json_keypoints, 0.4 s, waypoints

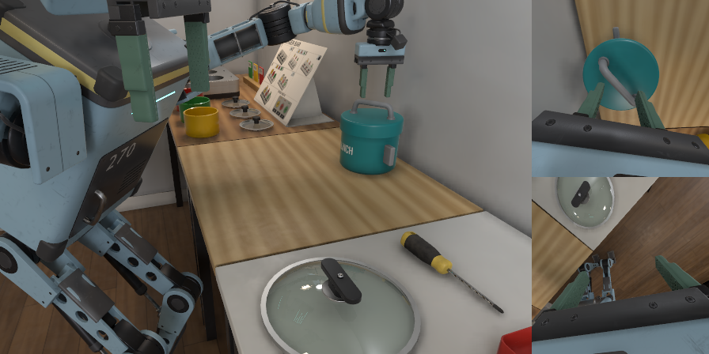R 402 -330 348, 0 0 -100, 0 -100 0, 110. L 605 347 203, 0 1 -100, -96 -26 0, 52. Base. Camera 593 -690 438, -24 87 -43, 97 26 -2
{"right": {"points": [401.6, -330.7, 468.4, 401.7, -265.4, 348.5, 401.5, -395.4, 348.2]}, "left": {"points": [605.2, 345.6, 322.5, 570.3, 337.1, 202.4, 640.0, 356.2, 202.6]}, "base": [0.0, 0.0, 0.000]}

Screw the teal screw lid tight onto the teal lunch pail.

{"right": {"points": [401.7, -330.9, 468.0, 401.8, -265.6, 348.1, 401.6, -395.6, 347.8]}, "left": {"points": [605.9, 347.1, 304.5, 587.3, 316.6, 184.4, 623.2, 379.2, 184.6]}}
